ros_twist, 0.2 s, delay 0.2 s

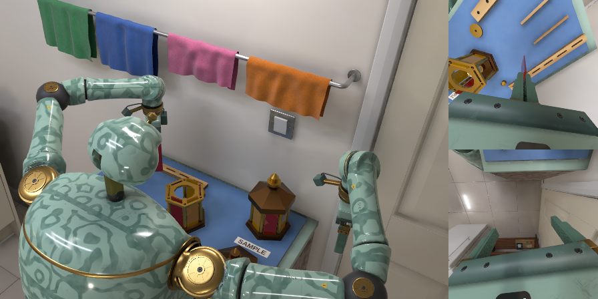R 410 -434 274, 0 -1 -100, 98 20 0, 110. L 520 256 212, 1 0 -100, 78 62 1, 3. Base. Camera -446 -561 1119, 70 39 -60, 52 -86 4

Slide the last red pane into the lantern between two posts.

right_twist: {linear: {x: 0.000, y: 0.000, z: 0.000}, angular: {x: 0.00, y: 0.00, z: 0.00}}
right_gripper: {position: 0.110}
left_twist: {linear: {x: -0.085, y: -0.184, z: 0.114}, angular: {x: -0.03, y: 0.01, z: 0.66}}
left_gripper: {position: 0.000}
cmd_vel: {linear: {x: 0.000, y: 0.000}, angular: {z: 0.00}}
